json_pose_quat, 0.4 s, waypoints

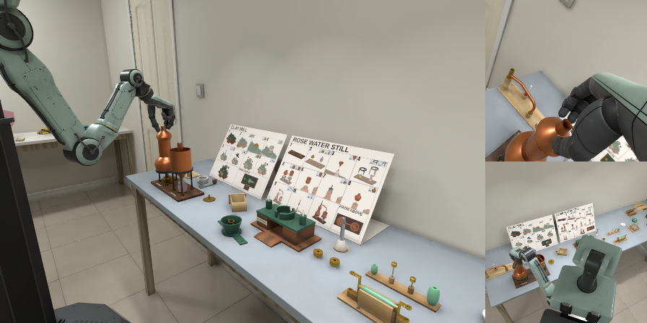R 320 491 287, 5 9 -99, 50 86 11, 34, tips 20 30 148, 31 83 150, 9 83 149, -13 48 79. Base. Camera 810 -779 486, -9 96 -27, 100 9 -1
{"arm": {"position": [0.320, 0.491, 0.287], "rotation": [0.011, 0.259, 0.965, 0.052], "gripper": 0.034, "thumb": [0.020, 0.030, 0.148], "index": [0.031, 0.083, 0.150], "middle": [0.009, 0.083, 0.149], "ring": [-0.013, 0.048, 0.079]}, "base": [0.000, 0.000, 0.000]}

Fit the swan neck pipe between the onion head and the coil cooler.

{"arm": {"position": [0.320, 0.493, 0.303], "thumb": [0.019, 0.029, 0.148], "index": [0.031, 0.082, 0.150], "ring": [-0.013, 0.048, 0.080]}}
